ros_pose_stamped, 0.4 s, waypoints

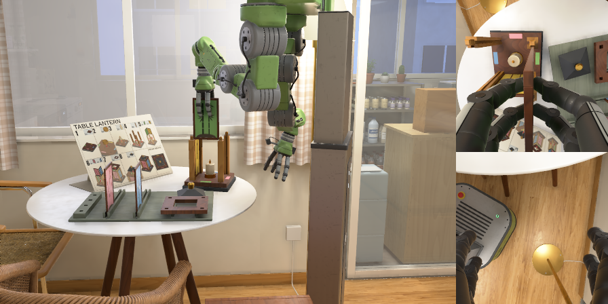R 158 -364 767, 30 18 -94, 52 -86 0, 126, tips 18 -74 147, 18 74 147, -18 74 147, -18 -74 147. L 398 -162 1045, -1 -2 -100, -10 99 -2, 0, tips 19 6 146, 18 -8 146, -18 -7 146, -18 7 146. Base. Camera -265 1619 1295, 30 -93 -21, -95 -30 0
right_pose: {position: {x: 0.1580, y: -0.3637, z: 0.7673}, orientation: {x: -0.948, y: -0.264, z: -0.169, w: 0.046}}
right_gripper: {position: 0.1261}
right_thumb: {thumb_x: 0.0184, thumb_y: -0.0739, thumb_z: 0.1467}
right_index: {index_x: 0.0184, index_y: 0.0737, index_z: 0.1467}
right_middle: {middle_x: -0.0184, middle_y: 0.0737, middle_z: 0.1467}
right_ring: {ring_x: -0.0184, ring_y: -0.0737, ring_z: 0.1467}
left_pose: {position: {x: 0.3983, y: -0.1619, z: 1.0450}, orientation: {x: 0.050, y: -0.999, z: 0.009, w: 0.005}}
left_gripper: {position: 0.0000}
left_thumb: {thumb_x: 0.0186, thumb_y: 0.0060, thumb_z: 0.1456}
left_index: {index_x: 0.0184, index_y: -0.0079, index_z: 0.1458}
left_middle: {middle_x: -0.0184, middle_y: -0.0072, middle_z: 0.1460}
left_ring: {ring_x: -0.0184, ring_y: 0.0068, ring_z: 0.1456}
base: {forward: 0.0000, left: 0.0000, turn_left: 0.000}

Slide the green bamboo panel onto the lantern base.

right_pose: {position: {x: 0.1579, y: -0.3636, z: 0.7670}, orientation: {x: -0.948, y: -0.264, z: -0.169, w: 0.046}}
right_middle: {middle_x: -0.0184, middle_y: 0.0736, middle_z: 0.1467}
right_ring: {ring_x: -0.0184, ring_y: -0.0736, ring_z: 0.1467}
left_pose: {position: {x: 0.3973, y: -0.1612, z: 0.9286}, orientation: {x: 0.048, y: -0.999, z: 0.010, w: 0.004}}
left_thumb: {thumb_x: 0.0185, thumb_y: -0.0223, thumb_z: 0.1268}
left_index: {index_x: 0.0184, index_y: 0.0321, index_z: 0.1138}
left_middle: {middle_x: -0.0184, middle_y: 0.0336, middle_z: 0.1152}
left_ring: {ring_x: -0.0184, ring_y: -0.0322, ring_z: 0.1161}
base: {forward: -0.0001, left: 0.0000, turn_left: 0.000}
